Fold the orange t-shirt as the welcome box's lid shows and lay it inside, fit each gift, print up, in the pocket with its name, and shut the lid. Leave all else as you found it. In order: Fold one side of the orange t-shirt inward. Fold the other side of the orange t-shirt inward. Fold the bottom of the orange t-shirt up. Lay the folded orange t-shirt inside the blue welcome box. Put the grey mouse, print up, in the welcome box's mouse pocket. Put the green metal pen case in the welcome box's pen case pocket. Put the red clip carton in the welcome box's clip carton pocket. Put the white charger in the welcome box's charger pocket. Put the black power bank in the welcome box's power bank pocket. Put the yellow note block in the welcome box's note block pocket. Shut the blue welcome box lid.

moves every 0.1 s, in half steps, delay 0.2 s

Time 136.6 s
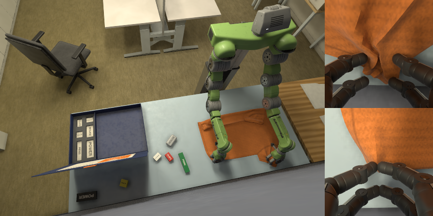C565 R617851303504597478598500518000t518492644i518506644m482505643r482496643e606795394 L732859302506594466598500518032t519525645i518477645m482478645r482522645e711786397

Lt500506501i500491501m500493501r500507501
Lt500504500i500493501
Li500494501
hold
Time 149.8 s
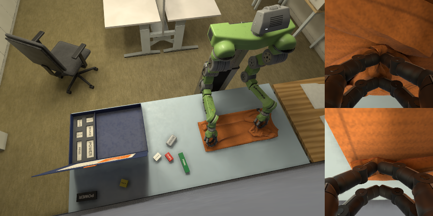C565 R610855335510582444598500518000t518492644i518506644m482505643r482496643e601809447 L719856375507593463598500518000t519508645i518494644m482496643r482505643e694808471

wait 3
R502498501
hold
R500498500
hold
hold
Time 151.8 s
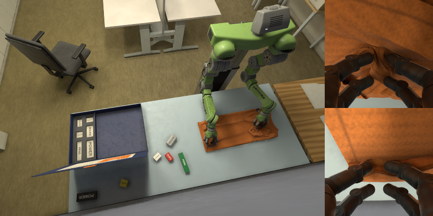C565 R610856335510582443598500518017t518483647i518516647m482515646r482485646e601809447 L719856375507593463598500518016t519516646i518485646m482485646r482516646e694808472

Rm500503500 Li500497500
Rt500498500i500502500
Rt500498500i500502500m500501500r500498500 Lt500502500i500498500m500498500r500502500
R500494503t500497500i500503500m500503500r500497500 L499494502t500503500i500497500m500497500r500503500
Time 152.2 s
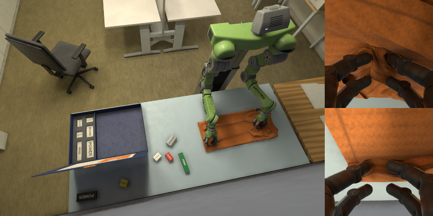C565 R610856335510582443598500518021t518482647i518518646m482519646r482482646e601809447 L719856375507593463598500518022t519519646i518481646m482481646r482519646e694808472

R502488501t500498500i500502500m500502500r500498500 L499488502t500502500m500498500
R503478500502500501500t500495500i500505500m500505500r500495500 L498480499t500504500i500495500m500496500r500505500
R506472499t500498500i500502500m500502500r500498500 L497472497t500502500i500498500m500498500r500502500
R513464500504500501500t500494500i500506500m500506500r500494500 L494464495t500505500i500495500m500494500r500505500
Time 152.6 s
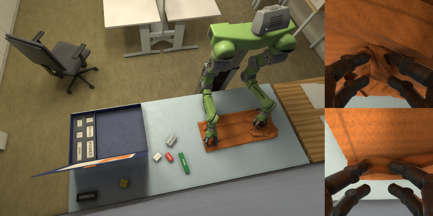C565 R610853335510582444598500518027t518478647i518521646m482521647r482479646e601809447 L719854375507593463598500518028t519522646i518478646m482478646r482522646e694808471

R520462498509500502500t500499500i500502500m500502500r500498500 L489462494t500502500i500498500m500498500r500502500
R524460496512500502500t500494500i500507500m500506500r500494500 L486462491t500506500i500494500m500494500r500506500
R527464496512500502500t500499500i500502500m500502500r500498500 L485466490t500502500i500498500m500498500r500502500
R524472496512500502500t500495500i500505500m500505500r500495500 L486472491t500504500i500495500m500495500r500505500
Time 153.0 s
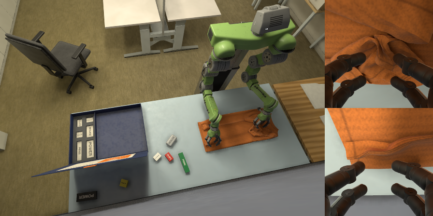C565 R614846334509585448598500518036t518474647i518526647m482526647r482474646e601808442 L717847373507593463598500518037t519527647i518474647m482474646r482526646e695807469

R520480498510500500500 L489480494
R510488500 L493490497
hold
hold
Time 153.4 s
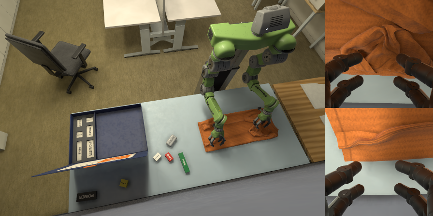C565 R618842334509588453598500518045t518469647i518531647m482530647r482470646e601807436 L715842372507593463598500518045t519531647i518469647m482469647r482531646e696807467

R504498498502496501500t500499500i500502500m500502500r500498500 L497498500500496500500t500502500i500498500m500498500r500502500
R509500495502494501500t500497500i500503500m500503500r500497500 L493500499502492501500t500503500i500497500m500497500r500503500
R516500493503492503500 L485500496502486501500t500503500
R520502491503490503500 L479500494503480503500
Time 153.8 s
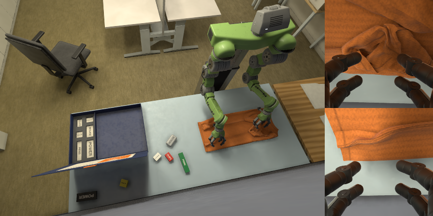C565 R619842333509588454598500520048t518468647i518532647m482532647r482468646e602807435 L714842371508593464598500521048t519532647i518468647m482468647r482532646e696807467

R526500487505488504500 L475500493502476504500
R530500485506486502500 L472500493502474504500
R530500485506484502500 L472500493503472503500
R530500485506484502500 L472500493505470504500
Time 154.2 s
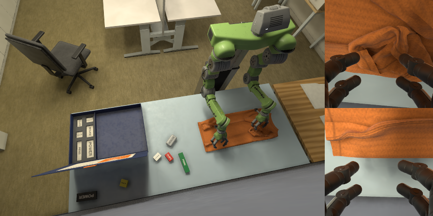C565 R623842331510590458596502527051t518466647i518533647m482533647r482467646e602807431 L710843370511594466594502534051t519534647i518467647m482466646r482533646e697807465

R533500485507484503500 L471502492503470505500
R533500485506484505500 L471500492503472505500
R531500484505484504500 L472502493503472505500
R530500485506484502500 L472500493503472505500
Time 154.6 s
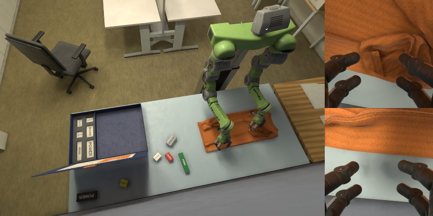C565 R631843327513592464592503539051t518466647i518533647m482533647r482467646e605805422 L703843368515595472583503556051t519534647i518466647m482466646r482534646e698806459

R530500485506484502500 L471500492502472504500
R531500484506484502500 L471500492503472503500
R531502484507484503500 L471502492505472504500
R530500485506486505500 L472500490503472505500
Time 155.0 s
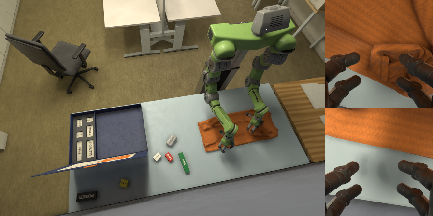C565 R637843324514594470587503550051t518466647i518533647m482533647r482467646e608803415 L697844366518596478570503572051t519534647i518466647m482466646r482534646e698805453

R530500485505486504500 L474500491503470505500
R533500485506484502500 L472500493503470505500
R533500485506484502500 L472500493503472505500
R533500485505484504500 L471500492503472503500
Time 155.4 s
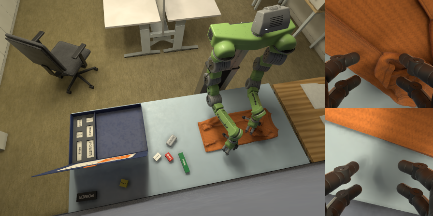C565 R643844321514596475582503557051t518466647i518533647m482533647r482467646e610801409 L692844364519597484555503583051t519534647i518466647m482466646r482534646e696804448

R530500485505484504500 L471502492503472503500
R530500485506484502500 L471502492503472505500
R530500485506486502500 L472500493503472505500
R533500485506486502500 L474500491502472504500
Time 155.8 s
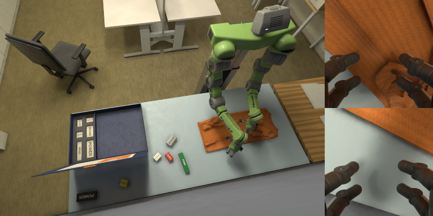C565 R650844317514597482573502568051t518466647i518533647m482533647r482467646e615796400 L686845362519598491535502594051t519534647i518466647m482466646r482534646e694801440

R530500485505486504500 L475500493502474504500
R524500489505488504500 L478500495502478504500
R516498493503490503500 L484498497503482503500
R511498496502494501500 L488500498502488501500
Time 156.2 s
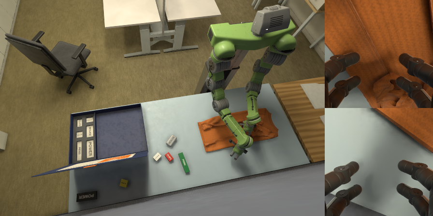C565 R657845314513598487566501575051t518466647i518533647m482533647r482467646e619791393 L680845360518598496516501599051t519534647i518466647m482466646r482534646e692798435

R506498499
hold
hold
B500500501
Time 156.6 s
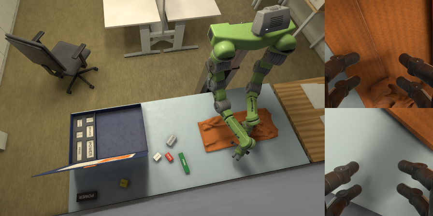C565 R658845313513598488564500577051t518466647i518533647m482533647r482467646e621790392 L679845360518598498511500599051t519534647i518466647m482466646r482534646e691797434

B499502507
B498506519
B496510534
B494513547
B493516558
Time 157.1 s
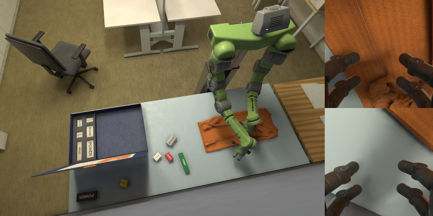C565 R664845314514598489562500579051t518466647i518533647m482533647r482467646e626790392 L684845362518598499507500600051t519534647i518466647m482466646r482534646e695798437

B492519567
B491521573
B490521577
R500498503 B490521578
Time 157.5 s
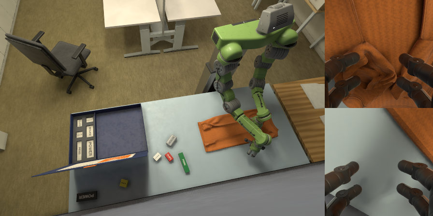C565 R697845324515598491547500588051t518466647i518533647m482533647r482467646e647790394 L708845375518598502490500600051t519534647i518466647m482466646r482534646e706798452

B490521576
B491520570
B492518563
B494515553
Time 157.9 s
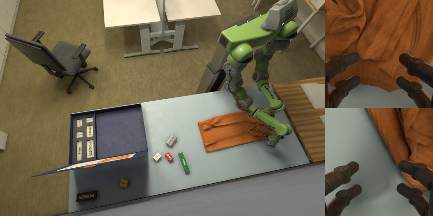C565 R736845345517598495527501596051t518466647i518533647m482533647r482467646e671790402 L735845396517598505468500595051t519534647i518466647m482466646r482534646e716798471

B495511541
L497498497 B497508528
B498504514
hold
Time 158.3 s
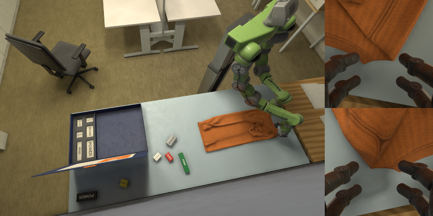C565 R758845363517598497513501599051t518466647i518533647m482533647r482467646e684790409 L750845414516599508455500589051t519534647i518466647m482466646r482534646e719798482

hold
hold
hold
hold
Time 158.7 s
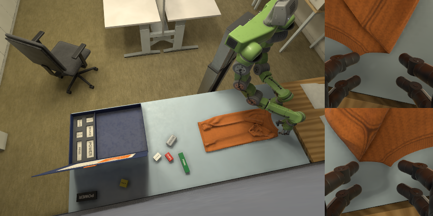C565 R759845365517598498511501599051t518466647i518533647m482533647r482467646e684790409 L751845415516598508454500589051t519534647i518466647m482466646r482534646e719797483

R502502501 L503502503
R504506501 L507506501
R507512498 L510512498
R510516498 L513516497
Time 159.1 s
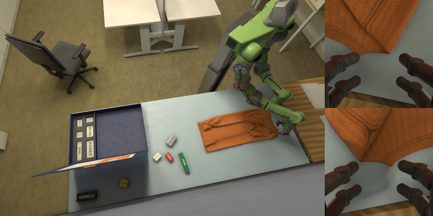C565 R759845364517598497511501599051t518466647i518533647m482533647r482467646e684790409 L751845415516598508454500589051t519534647i518466647m482466646r482534646e720798483

R510520498 L514520499502498501500
R511522499497500500500 L514522499
R510524498 L513524500
R506524499 L511524499500500500500
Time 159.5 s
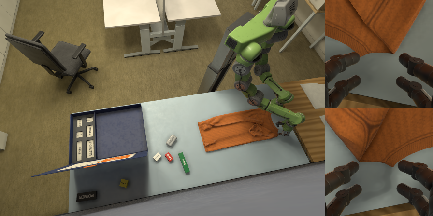C565 R761849364517598498511500599051t518466647i518533647m482533647r482467646e686789408 L753848414515598509454499589051t519534647i518466647m482466646r482534646e721798482

R503524500 L506524499
R502524501 L502526501
R500522500 L502524501500500500500
R499520502 L499520502
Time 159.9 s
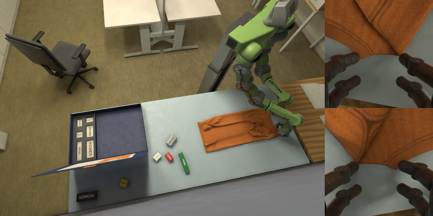C565 R763854363517599497511501599051t518466647i518533647m482533647r482467646e688789408 L756854414514598509453498588051t519534647i518466647m482466646r482534646e721799481

R499516502 L499516502
R499510502 L499512502
hold
hold
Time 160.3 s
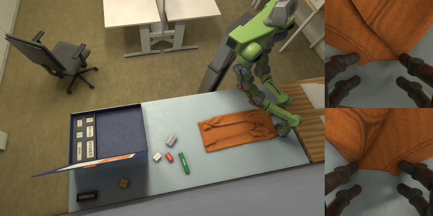C565 R763859363517598497511501599051t518466647i518533647m482533647r482467646e688789407 L756859414514599510453498588051t519534646i518466647m482466646r482534646e722800481

Ri500501500 L499502502
Rt500502500i500499500m500498500r500502500 Lt500498500i500501500m500502500r500498500
Rt500505499i500494499m500494499r500506499 Lt500495499i500507499m500507499r500493499
R497502503t500510498i500486497m500486497r500514497 L500502500t500489498i500516497m500516497r500484497
R499502504t500518495i500475493m500475493r500524493 Lt500481495i500528492m500527492r500473492
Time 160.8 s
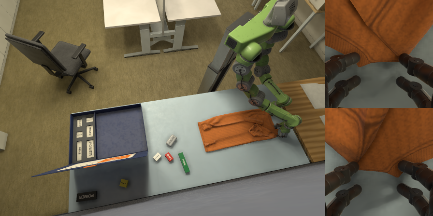C565 R763859363517598497511502599050t518467647i518533646m482533647r482467646e688789407 L756859414514599509453498588049t519533646i518467646m482467646r482533646e722800481

R499500504t500521494i500470490m500472490r500528491 L501500498t500478493i500530489m500529489r500471489
R499500504t500514496i500481494m500482494r500518494 Lt500486496i500518494m500517494r500483494
R499498504t500505499i500494499m500494499r500506499 L500498497t500495500i500505500m500505500r500495500
R498496506t500498502i500504503m500503503r500497503 L500498497t500502503i500495504m500498503r500502503
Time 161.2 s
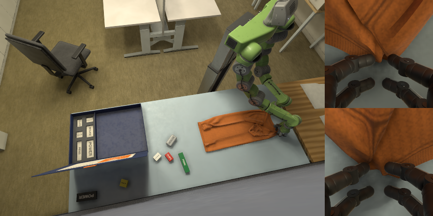C565 R763859364517598497511501599009t518485642i518510640m482510640r482490640e688789408 L756860414514599510453498588006t519514642i518492640m482492640r482508640e722800480

R498496506t500493504i500512506m500510505r500490505 Lt500508504i500487506m500490505r500510505
R499498504t500489505i500517507m500516506r500485506 L500498500t500512504i500482506m500485505r500516505
Rt500493503i500512504m500512504r500489504 L500500500t500508503i500487504m500488504r500512504
R499498504i500506502m500506502r500494502 L501500498i500494502
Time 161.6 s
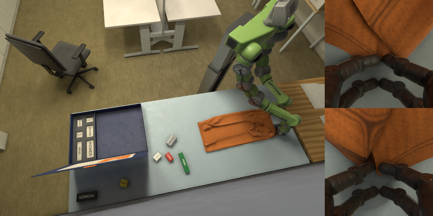C565 R763859364517598497511502599012t518484644i518512643m482512643r482488643e688790408 L757859413514598510453498588011t519515644i518488643m482488643r482512643e722800480

R498500506t500502500i500500501m500499501r500500501 L501500498t500499501i500500501m500500501r500500501
R501500506t500505499i500494499m500493498r500507498 L501500498t500496499i500504500m500505499r500495499
R501500506t500512496i500484494m500482493r500518493 Lt500488496i500515495m500518494r500482494
R499500504t500520491i500472487m500472486r500529486 L501500498t500479491i500528487m500530486r500470486
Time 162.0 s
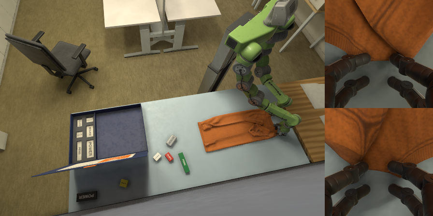C565 R763859365517598497511502599022t518480646i518518646m482520646r482480647e688790409 L757859412514599509453498588022t519520647i518482645m482480646r482520646e722800479

Rt500522489i500470483m500470484r500530483 Lt500476488i500533481m500533481r500467481
R499498504t500517492i500477488m500479489r500521489 L500498497t500483492i500523487m500523487r500477487
Rt500518491i500475486m500477488r500523487 Li500522488r500478488
R499498504t500520490i500473484m500476486r500525486 L500498500t500482491
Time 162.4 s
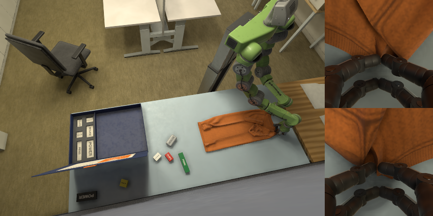C565 R764860366517598497511501599000t518490643i518506642m482505641r482495641e687790409 L757860412514599510453498588000t519509643i518495641m482495641r482505641e722800479

R499498504 L500498500t500482491i500520489m500522488r500478488
R499498504t500521489i500472483m500474484r500527484 Lt500480489i500523486m500525485r500475485
R499498504t500523487i500470480m500472482r500529481 L500500500t500478488i500526484m500528483r500472483
Ri500469480
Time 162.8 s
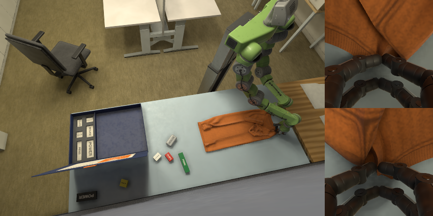C565 R764859366517598497511502599000t518491644i518507643m482505642r482495642e687790409 L758859411514598510453498588000t519509644i518496641m482495642r482505642e723800478

Rm500471481 L500500500t500477487i500528482m500530481r500471481
Lt500476486i500529480m500531479r500470479
Rr500529480 Lr500469479
Rt500524486i500468479
hold
hold
Rm500470481
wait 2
Rm500470480 L499496502t500478488i500527483m500528482r500472482
Rr500530480 L499492502t500480490i500524486m500525485r500475485
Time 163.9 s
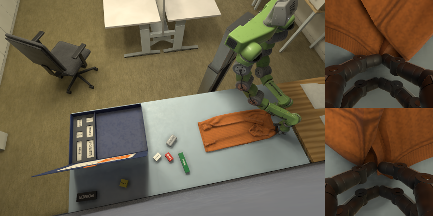C565 R764859367517598497511501599000t518491644i518506643m482505642r482496642e687791409 L758860411514599510453498588000t518508644i518497642m482495643r482505643e723800478

L499486502t500486493i500517491m500518490r500482490
L499484502t500498498i500501499m500503499r500497499
L499486502t500507501i500488503m500490503r500510503
L500492500500502500500t500507502i500488504m500491503r500509503
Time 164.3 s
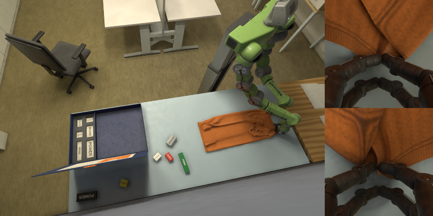C565 R764859367517598497511501599000t518491644i518506643m482505642r482495642e687791409 L758857411514599509453498588000t518509645i518496643m482495643r482506643e723799478

L497496500500504500500t500511503i500485504m500487503r500512503
L497496500500506500500t500504501i500494502m500494502r500506502
L496496502500508500500t500507500i500492501m500492501r500508501
L496496499500508500500t500502500i500498500m500498500r500503500
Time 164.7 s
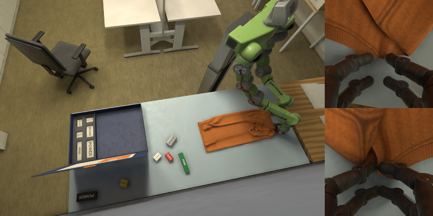C565 R764859367517598497511501599000t518491644i518506643m482505642r482495642e687791409 L757856411515599509455498589019t518518647i518483647m482483647r482517647e723799478

L494498501500506500500t500506500i500493500m500493500r500507500
L493498499500506500500t500501500i500498500m500498500r500502500
L493498499500506500500t500506500i500493500m500493500r500507500
L493498499500506500500t500502500i500498500m500498500r500502500
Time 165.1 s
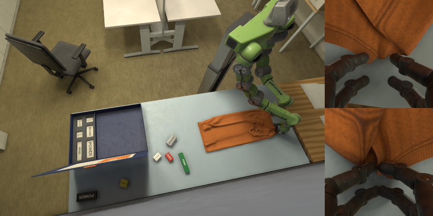C565 R764859367517598497511501599000t518491644i518506643m482505642r482495642e687791409 L757856411515599509460498592030t518523647i518477647m482477647r482523647e722799478

L492500501500506500500t500507500i500493500m500493500r500507500
L492500501500506500500t500502500i500498500m500498500r500502500
L492498501500506500500t500506500i500494500m500493500r500506500
L492498501498506499500t500501500i500498500m500498500r500502500
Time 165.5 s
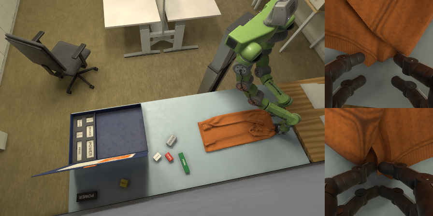C565 R764859367517598497511501599000t518491644i518506643m482505642r482495642e687791409 L755856410515599508464498593041t518528647i518472647m482472647r482528647e722799479

Lt500506500i500493500m500493500r500507500
L494500501500502500500t500506500i500493500m500493500r500507500
L497506500
L499512502
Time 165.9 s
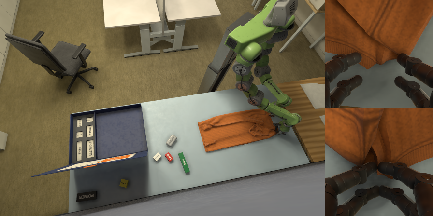C565 R764859367517598497511502599000t518491644i518506643m482505642r482495642e687791409 L754856410516598507467499594052t518534647i518466647m482466647r482534647e721800479

L499510502
hold
hold
hold
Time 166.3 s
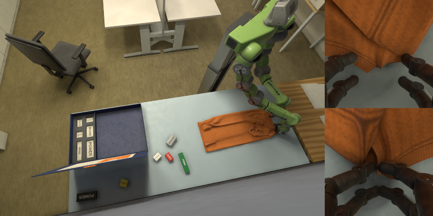C565 R764859367517598497511501599000t518491644i518506643m482505642r482495642e687791409 L754858410516598507467498594057t518536647i518463647m482463647r482537647e721800479

L492500504
L485502506
L486504504
L493506502
L499506502
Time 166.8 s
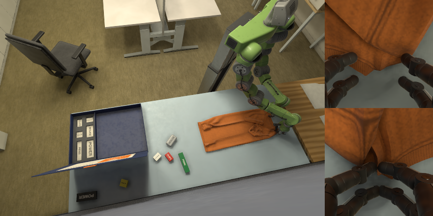C565 R764859367517598497511501599000t518491644i518506643m482505642r482495642e687791409 L752859411516598507467498594057t518536647i518463647m482463647r482537647e720800480

hold
Lt500501500
hold
Lt500498500i500502500m500502500r500498500
Lt500495499i500507499m500507499r500493499
Lt500490498i500514497m500514497r500486497
Lt500487497i500517496m500517496r500483496
